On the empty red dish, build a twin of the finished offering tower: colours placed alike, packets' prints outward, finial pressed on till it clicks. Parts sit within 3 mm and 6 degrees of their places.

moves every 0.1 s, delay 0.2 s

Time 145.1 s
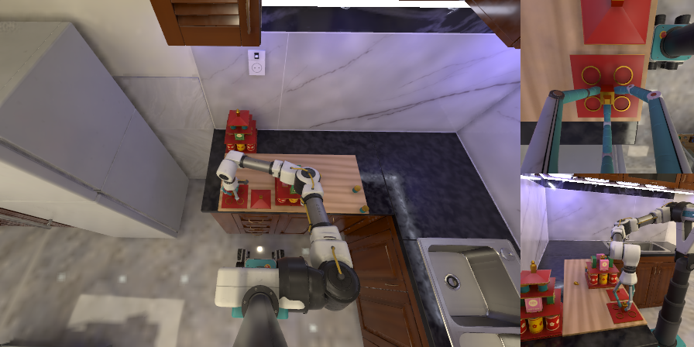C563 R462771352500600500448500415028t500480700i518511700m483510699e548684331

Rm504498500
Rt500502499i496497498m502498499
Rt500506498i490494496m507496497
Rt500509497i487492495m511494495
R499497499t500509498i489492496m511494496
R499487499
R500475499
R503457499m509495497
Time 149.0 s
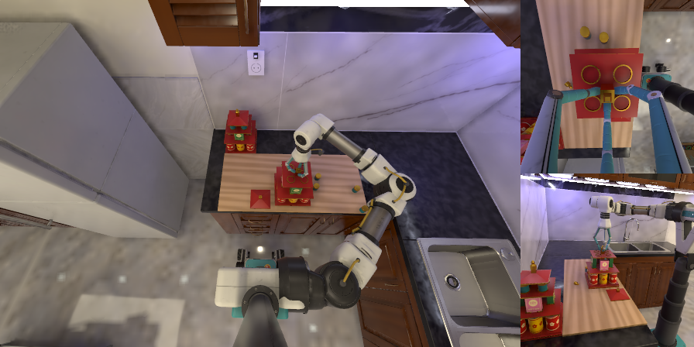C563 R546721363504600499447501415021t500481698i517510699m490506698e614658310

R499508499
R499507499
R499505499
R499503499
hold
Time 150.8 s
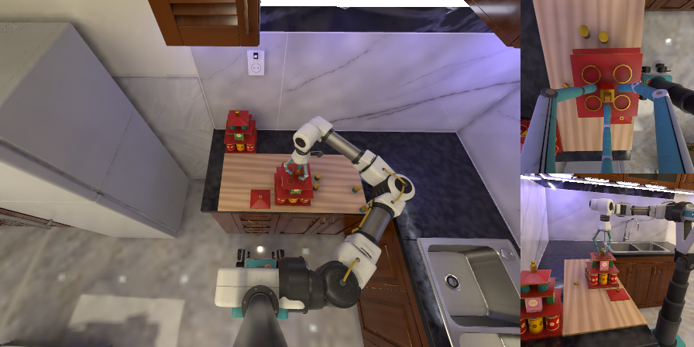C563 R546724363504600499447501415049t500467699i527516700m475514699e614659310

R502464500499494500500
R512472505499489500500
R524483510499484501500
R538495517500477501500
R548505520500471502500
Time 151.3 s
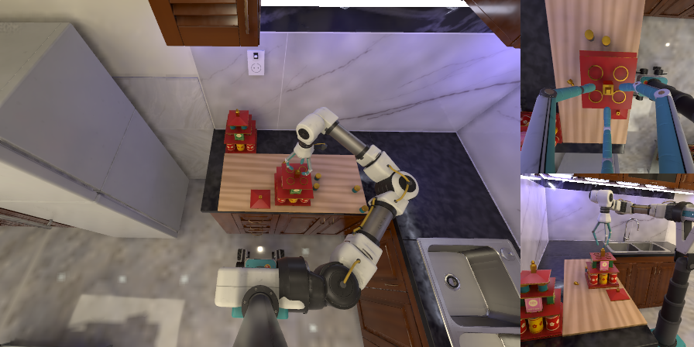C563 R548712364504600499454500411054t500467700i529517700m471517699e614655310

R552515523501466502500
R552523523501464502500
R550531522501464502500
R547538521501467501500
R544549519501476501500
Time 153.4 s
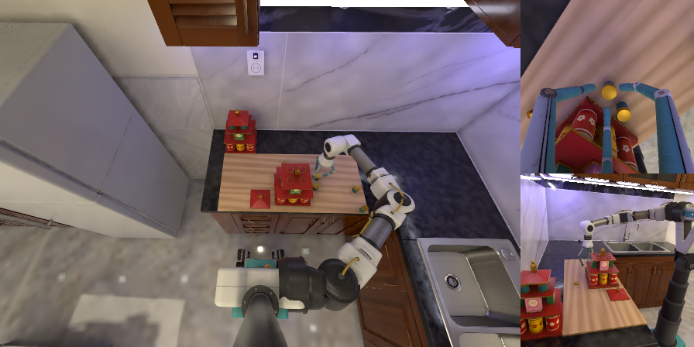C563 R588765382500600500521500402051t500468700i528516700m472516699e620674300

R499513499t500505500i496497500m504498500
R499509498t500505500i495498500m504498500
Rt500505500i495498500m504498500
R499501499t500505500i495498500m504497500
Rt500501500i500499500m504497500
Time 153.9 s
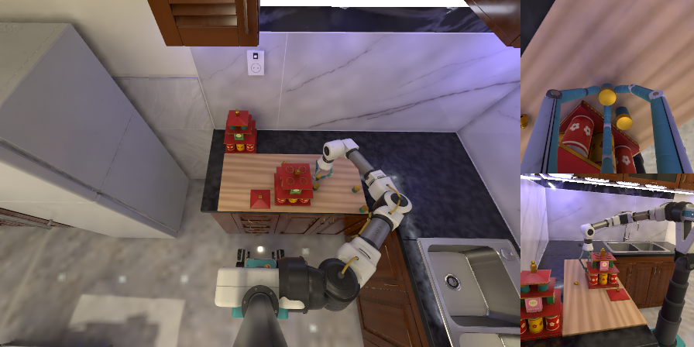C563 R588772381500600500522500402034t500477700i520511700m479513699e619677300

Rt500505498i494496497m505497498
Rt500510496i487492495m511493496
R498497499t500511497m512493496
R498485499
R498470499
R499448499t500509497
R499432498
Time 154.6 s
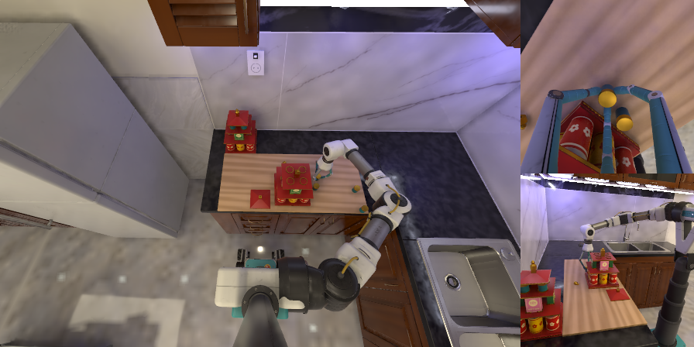C563 R588772381500600500522500402029t500480699i518510699m481511699e619676300

R495421496501500499500
R489418493502500498500
R478420487502500497500e507468497
R467424481502501496500t500510497i486492495m514492495
R457430475502501496500t500509498i486492496m513492496
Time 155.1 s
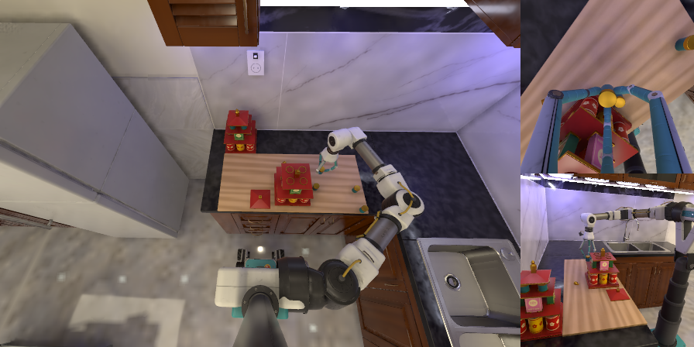C563 R587747381500600502522502402029t500480699i518511699m481512699e623667298

R450435471503501496500t500511497i485491495m514491495
R445441468503500497500t500512497i483490494m516490494
R441446466503500497500t500513496i482490494m517490494
R436454463502500497500
R433463462502500497500
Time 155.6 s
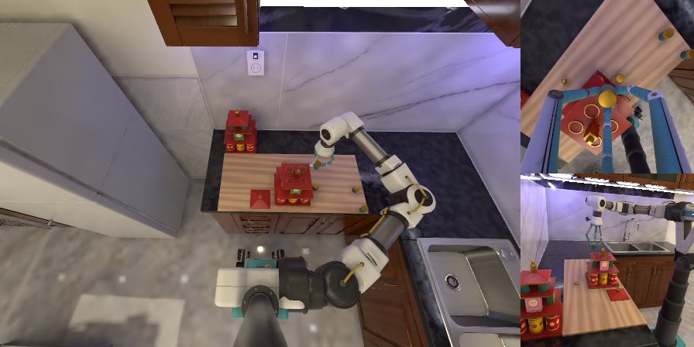C563 R571719372506600506521505402028t500480699i517510699m481511699e623656299

R435478463502500497500
R441495466502500497500t500511497i484491494m516491494e478494522
R454519473t500508498i488493496m512493496
R468537481
R482543489500500500500
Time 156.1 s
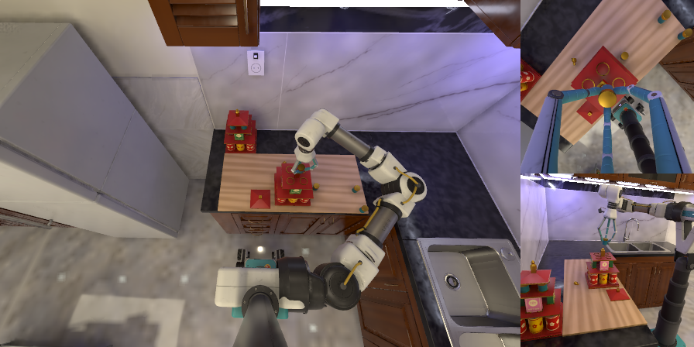C563 R546706358510599511522508403028t500480699i517511699m481511699e615650309

R492538494
R497524497
R499512498
hold
R499500499
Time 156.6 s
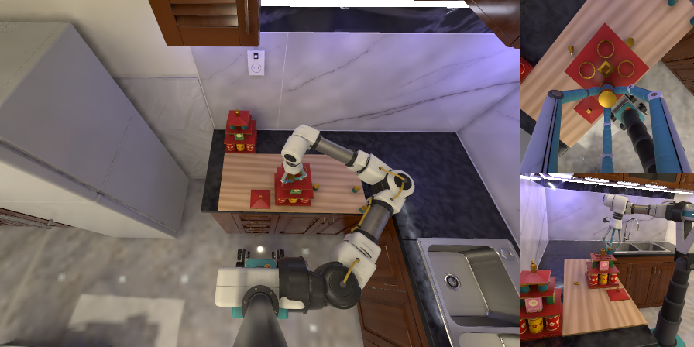C563 R539720353511599511522508403029t500480699i517510699m481511699e612656312

hold
hold
R499501500
R499503501
R500507501
R499508500
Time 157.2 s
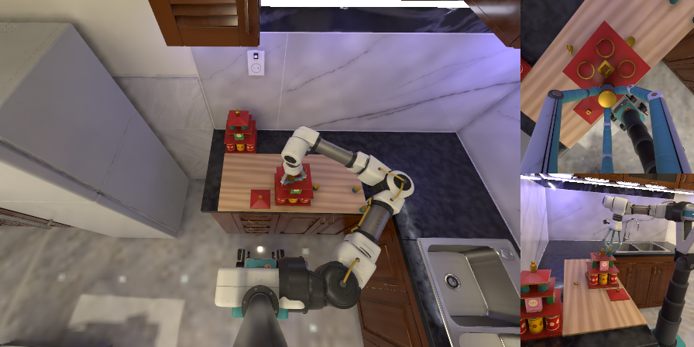C563 R539721353511599511522509403029t500480699i517510699m481511699e612657312

R499507499
R498504498499500501500
R499502500496500504500
R501501502493500507500
R503502504492500509500
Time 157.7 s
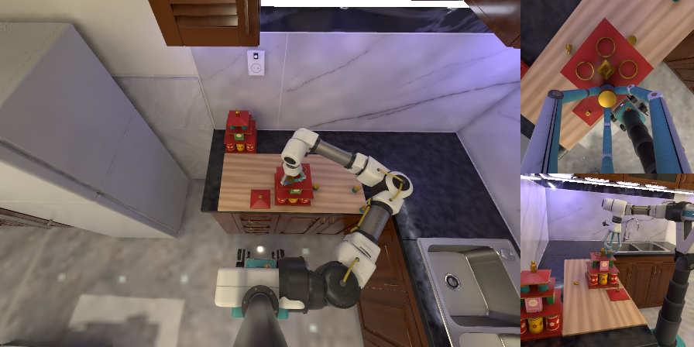C563 R539724354510599510522508403029t500480699i517510699m481511699e612658312

R504502504493500508500
R503502502495500506500
hold
hold
hold
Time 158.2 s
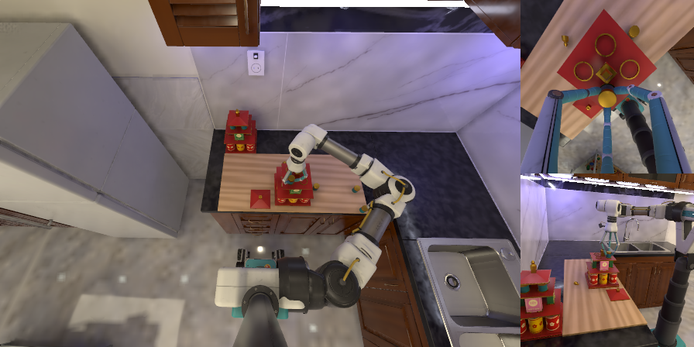C563 R539726354500600501521501402029t500480699i517510699m481511699e615661309

hold
hold
hold
R498500498
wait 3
R499499499t500506499i491495497m510495497
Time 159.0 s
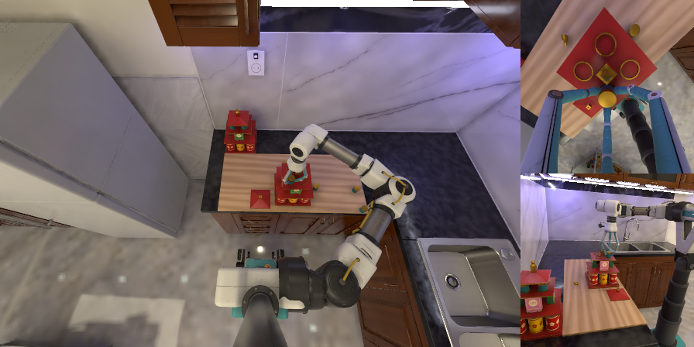C563 R539726354500600501521501402029t500480699i517510699m481511699e615661309

R499498499t500502499i497498499m503498499
Rt500499500i501500500m499500500
R499498499t500499500i501501500m499501500
R499496499t500499500i501501500m498501500
R499492499t500498500i502501500m498501500
R499482499t500494500i505503500m495502500
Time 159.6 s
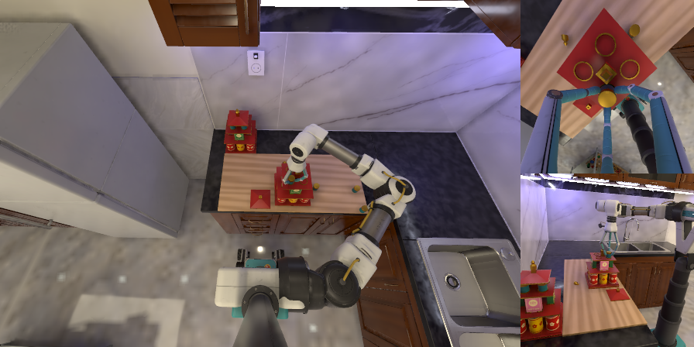C563 R539726354500600501521501402033t500478699i519511699m480512699e615661309

R499471499t500490500i509505500m492504500
R501463499500499499500m494503500
R506463500500498499500m497502500
R521471504500495499500
R539483509500492500500
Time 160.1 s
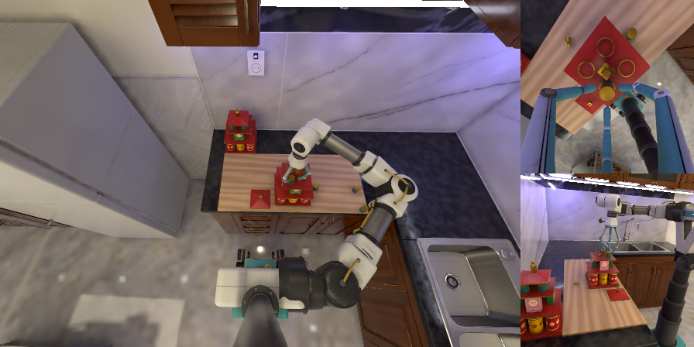C563 R540717354500600501521501402052t500468699i528516699m472516699e615658309

R558498512500489500500
R569511515500487500500
R570525515500485500500e530508463
R566538515500484499500t500499500e524510468
R557551513500486499500e520514471
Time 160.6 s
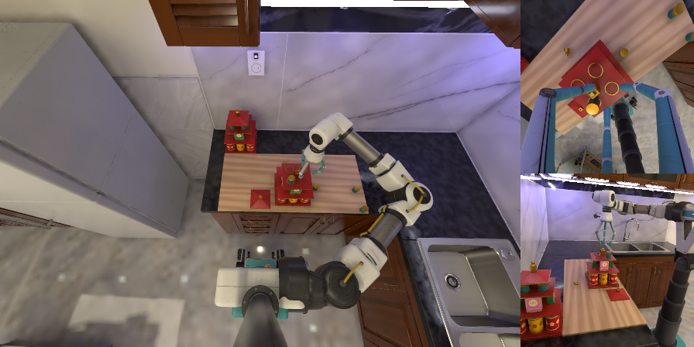C563 R559713359500600501534501406053t500467699i529517699m471516699e623656301

R548562510500488499500e513518479
R536571507
R526576505
R516577503
R508575501501499500500
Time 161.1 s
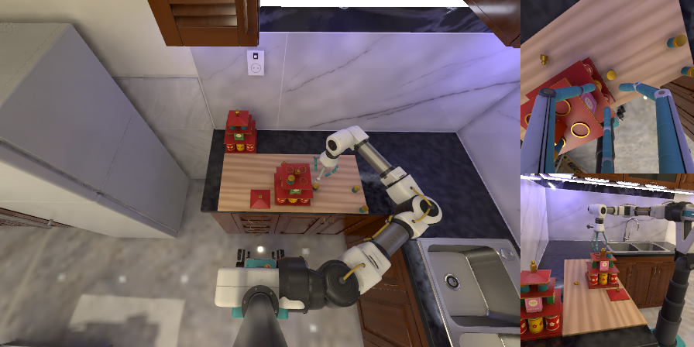C563 R579737364500600499549500413054t500466699i529517699m471516699e629661291

R502562500
R500547499
R499526499
hold
hold
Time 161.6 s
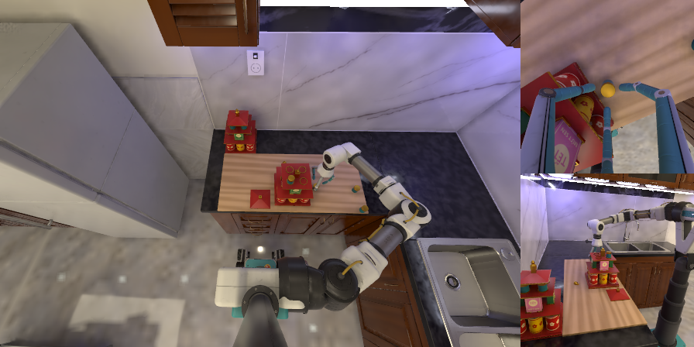C563 R583763365500600500550500414054t500466699i529517699m471516699e628671290

hold
R499499499
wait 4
R499498499
hold
hold
R499505498t500504500i496497500m504498500
R499513497
R499518497t500504500i496498500m504498500
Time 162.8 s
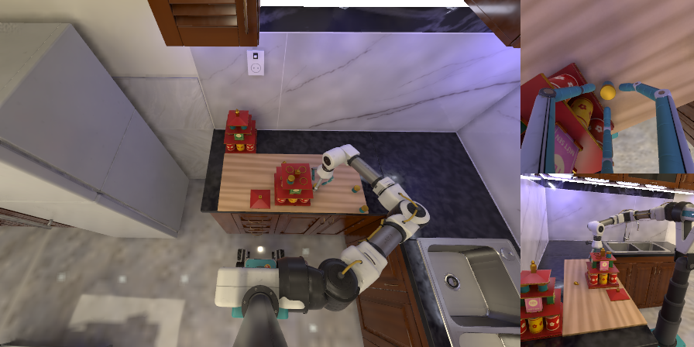C563 R583765365500600500550500414053t500466699i529517699m472516699e628672290

R499517498t500504500i496498500m504498500
R499513499t500504500i496498500m504498500
R499509499t500504500i496498500m504498500
Rt500504500i496498500m504498500
Rt500504500i496498500m504498500
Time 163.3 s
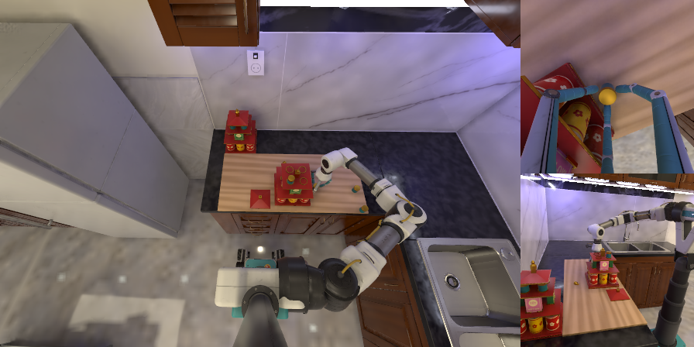C563 R583772364500600500550500414038t500474699i522512699m478513699e627675290

Rt500504500i496498500m504497500
Rt500504500i501500500m499500500
Rt500501500i496498499m503498499
R499497499t500506498i489494496m510494496
R499487499t500511496i482490494m517490494
R498472499t500513496i482490494m518490494
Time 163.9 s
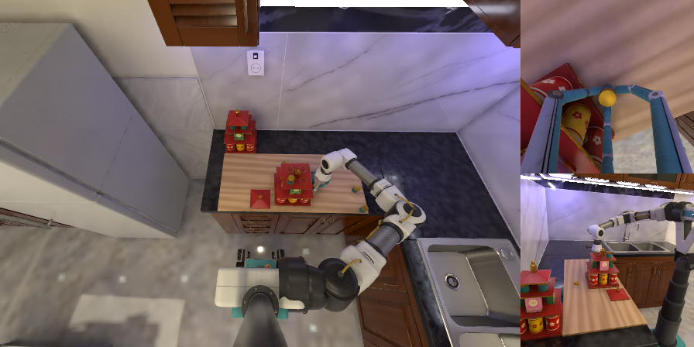C563 R583772365500600500550500414032t500479699i520511700m481511700e627675291

R498451499e507479497
R498435499m518491494
R498424499499500499500
R497420499498500498500
R492419500497501497500
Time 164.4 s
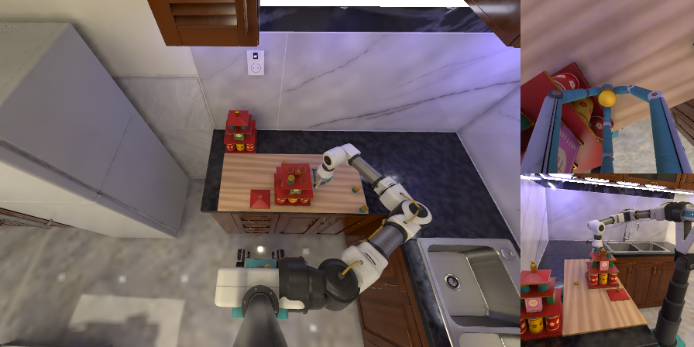C563 R583760365500600501550501414028t500480699i518510699m482510699e629670290

R483420502496501496500
R470424504496500496500
R458430507495500496500
R446440508495500496500
R437449510495501496500
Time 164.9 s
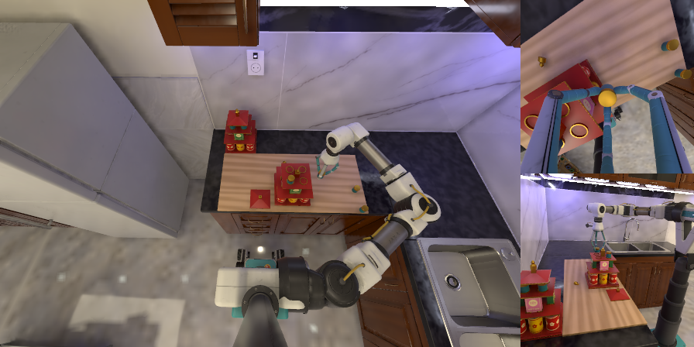C563 R579728365503600497550496413028t500480699i518510699m482511699e627660294

R429461511496501496500
R425471511497500496500
R428486510497500497500
R437500508498500497500
R456517506
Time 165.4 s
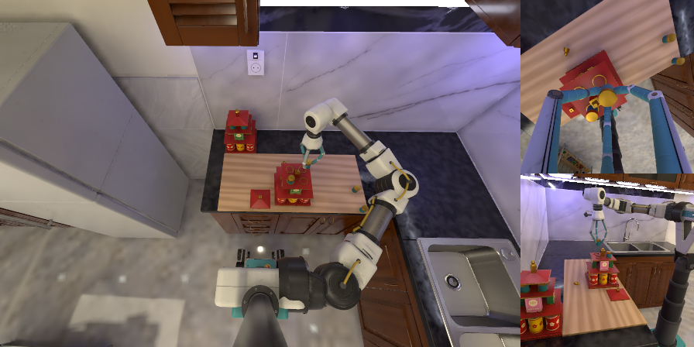C563 R555708369508599491549488413028t500480699i518510699m482511699e610652313

R475530503
R490535500500500500500
R497533499
R499521499
R499511499
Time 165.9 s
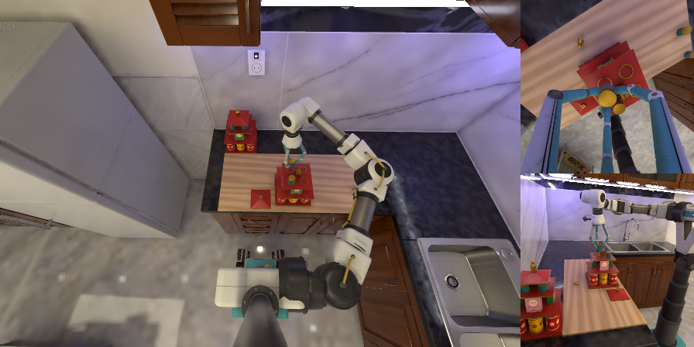C563 R539715371511599489548485414028t500480699i518510699m482511699e598655322

Re501473499
hold
Ri482491494m518491494e501471500
Re501471500
hold
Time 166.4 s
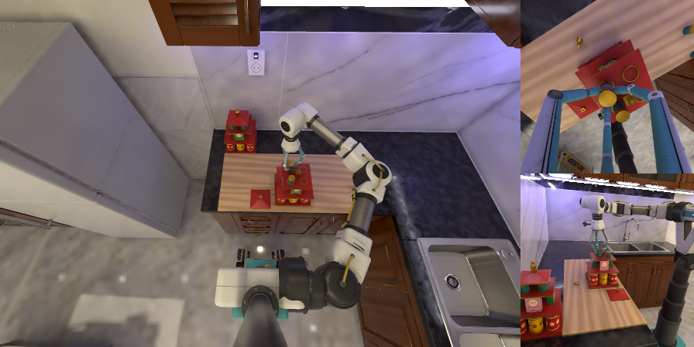C563 R538721372511599489548485414028t500480699i518510699m482511699e598657322

hold
R499501499
R499503499499500499500e500496500
R499506499e500495500
R499508499e499494501
R498506499500500500500
R498504499502500502500
R500501498505500505500
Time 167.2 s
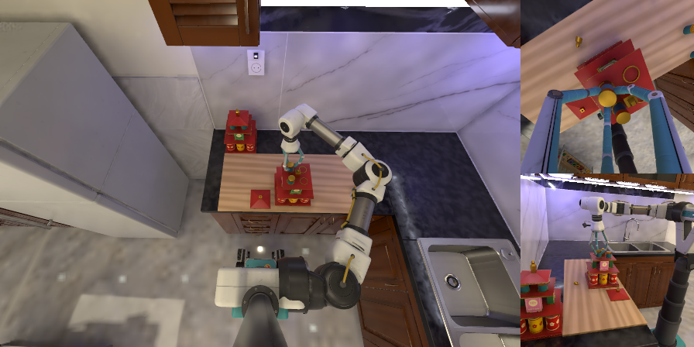C563 R539723372512599488548484414028t500480699i518511699m482511699e597656322

R502501496508500507500
R503502494509500508500
R504503494508501508500
hold
R501500497
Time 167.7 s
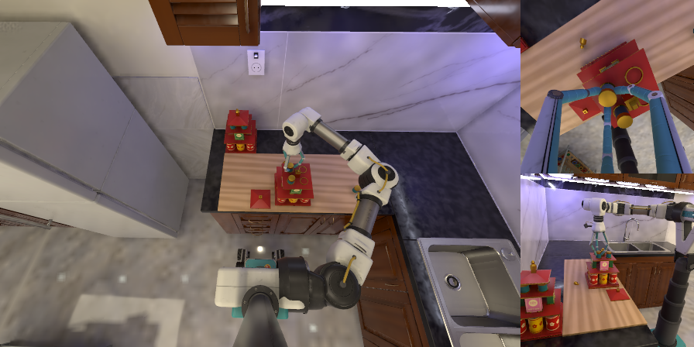C563 R539724371505600495549493413028t500480699i518511699m482511699e603657319

hold
hold
hold
Ri481492494
Rt500508498i486494496m514493496
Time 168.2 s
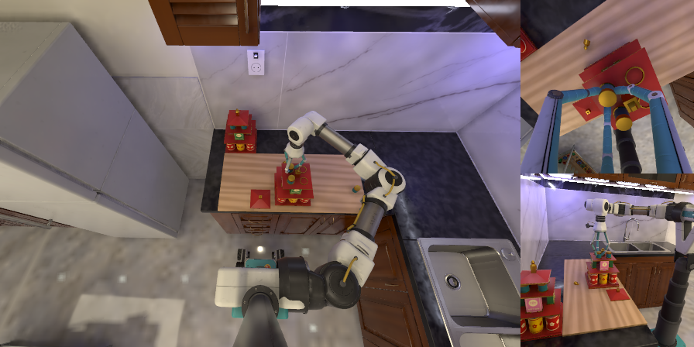C563 R539725371501600499549499413028t500480699i518511699m482511699e607658316

R499498499t500503499i495498499m505498499
Rt500499500i501500500m500501500
Rt500499500i501500500m499501500
R498497499t500498500i501500500m499501500
R498496499t500498500i502501500m498501500
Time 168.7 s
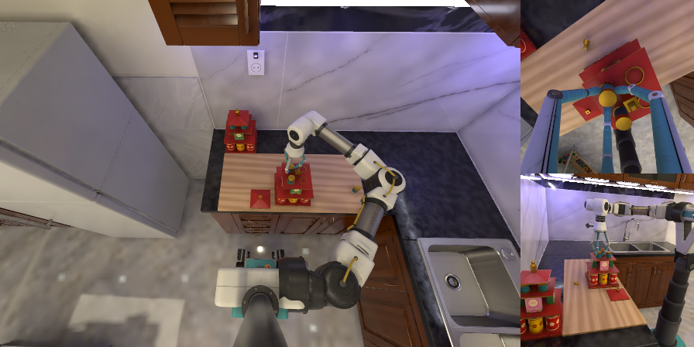C563 R539725371501600499549499413032t500479699i519512700m481512699e607658316

R498492499t500494500i505503500m496502500
R499482499t500490501i508505500m492504500
R500470499i507504500
R503464498
R508464497
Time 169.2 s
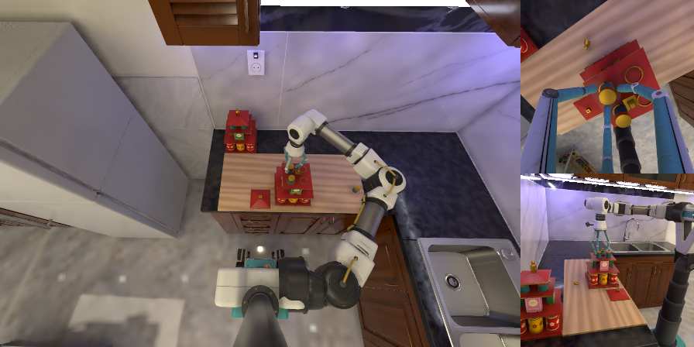C563 R539722371501600499549499413048t500469699i526516700m474515700e607657316

R525475496t500499500m499500500
R544485495500499500500
R564497493
R576503491
R582508490
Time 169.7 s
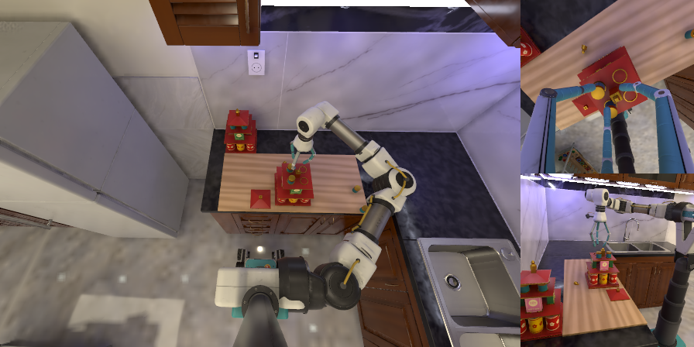C563 R549711370501600499549499413054t500467700i529517700m471516700e612652313

R582511490
R582514491e536503452
R581517491
R581521490
R579524490
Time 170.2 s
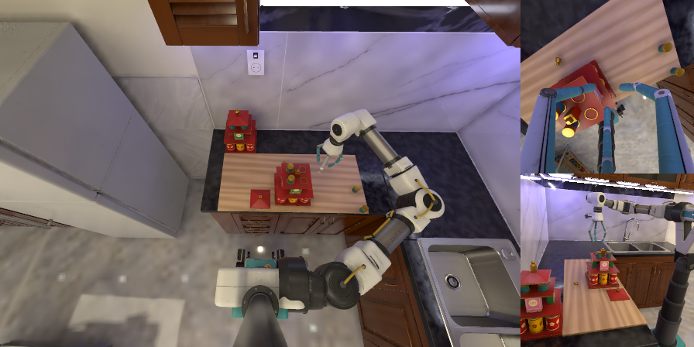C563 R581715367500600499549499413054t500467700i529517700m471516700e627654295

R578528490
R576532491501499500500
R574538491
R571543492
R565550492
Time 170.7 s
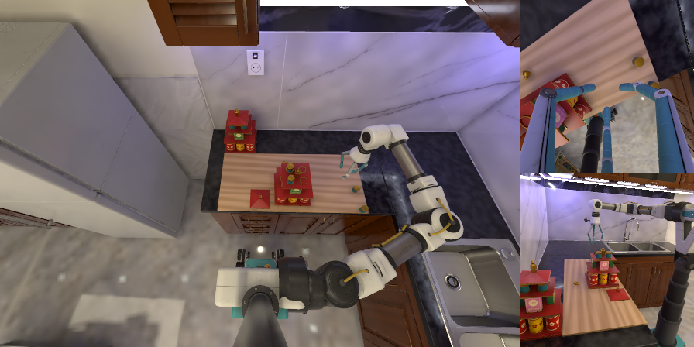C563 R613727364500600499550500413054t500467700i529517700m471516700e636657279

R558557493
R547564494
R535565495e497517504
R522557496e496515506
R511544498
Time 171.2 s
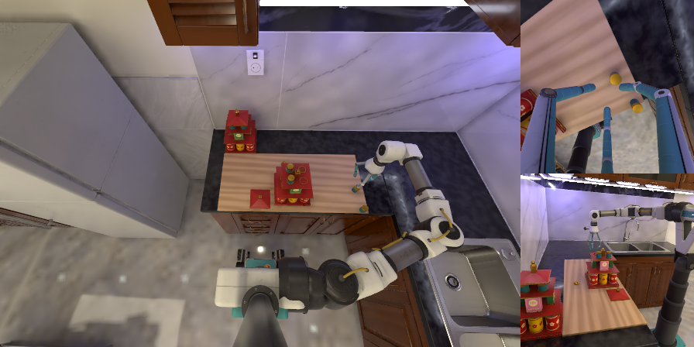C563 R638749362499600499550500413054t500467700i529517700m471517700e638662273

R504526498
hold
hold
R498499499
hold
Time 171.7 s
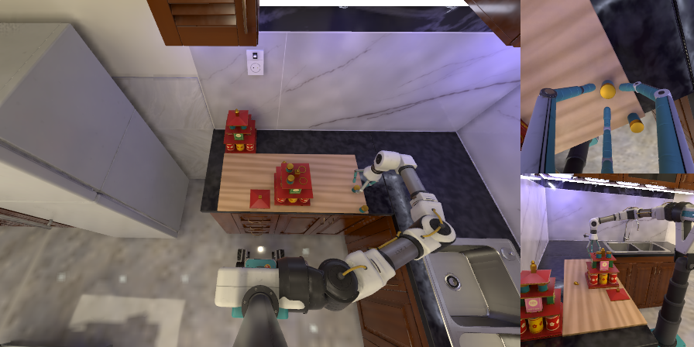C563 R642764361500600499550500414054t500467700i529517700m471517700e636666275

hold
hold
hold
hold
R498497499
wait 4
R500506498t500505500i495497500m504498500
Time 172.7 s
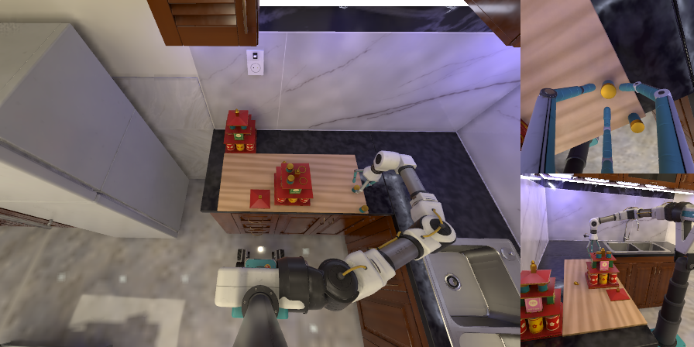C563 R642764361500600500550500413054t500467700i529517700m471517700e637666275

R501514498
R501519498t500505500i495497500m504498500
R500518498t500505500i495497500m504497500
R499513499t500505500i495497500m504497500
R499508498t500505500i495497500m504498500
R499504498t500505500i495497500m504498500
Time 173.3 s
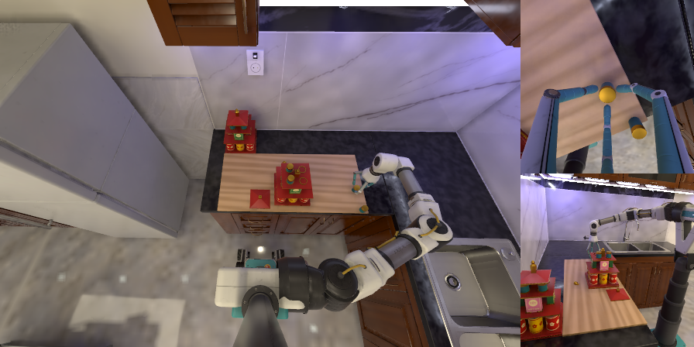C563 R642770361500600500550500413041t500473700i522513700m476514699e636668276

Rt500505500i495497500m504498500
Rt500500499i500500499m501500500
R498499499t500506498i493496497m507496498
Rt500511497i486492495m513492496
R498497499t500513497i484490495m515491495
R498485499501499500500t500510497i487492496m512493496
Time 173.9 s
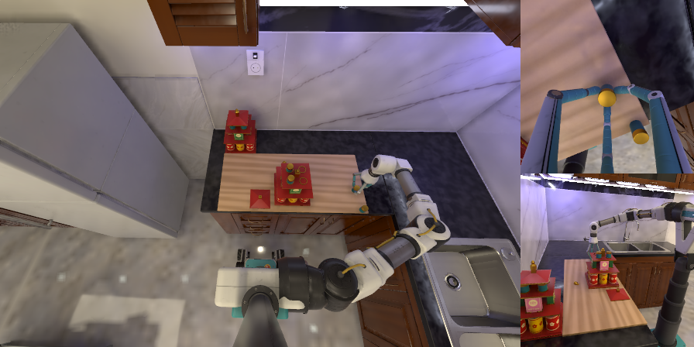C563 R643772361500600500550500413030t500479699i518510699m481511700e636669276

R494471499
R482453501500497500500
R466443503498495501500
R450439506498492502500
R440442507497491503500i486492495m513492495
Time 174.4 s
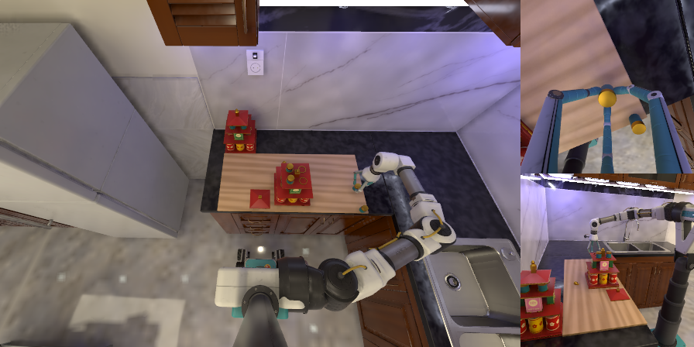C563 R640763361500600500552500414029t500480699i517510699m481511699e636667274

R434447507497490503500t500509498i487492496
R430451508497490503500i486492495
R427454508497489504500i487493496m512493496e489490526
R426457508497488504500
R425459508497488504500
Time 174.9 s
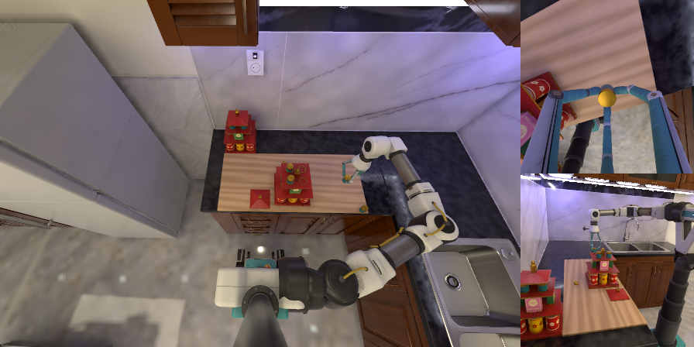C563 R615741364497600497562500422029t500480699i517510699m481511699e636662278

R424462508497488504500
R423463509497489504500
R422465509497490504500
R422467509498491504500
R424471508499492503500
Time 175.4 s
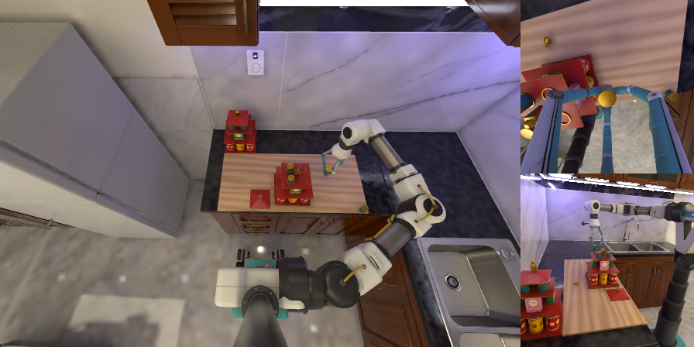C563 R585726368492599492574501433029t500480699i517510699m481511699e629658291

R434477506499494503500
R448487504499496502500
R468502502
R484513501
R494515499
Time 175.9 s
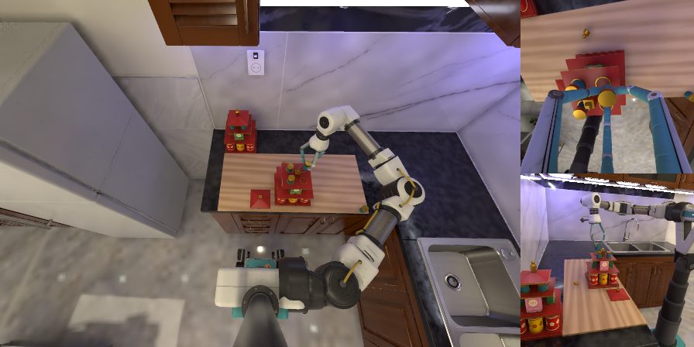C563 R559716371489599489580502440029t500480699i517510699m481511699e618656306

Re501501499
R499502499
hold
hold
hold
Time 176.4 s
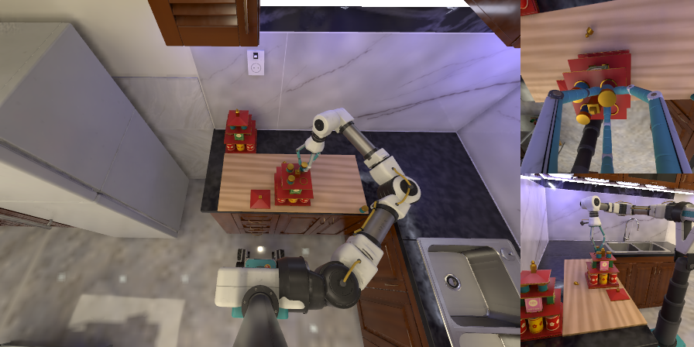C563 R556721371489599489580502441029t500480699i517510699m481511699e616658307

R500500500501500500500
R501502501
R501504501
R500505501
R499505500
R498504499
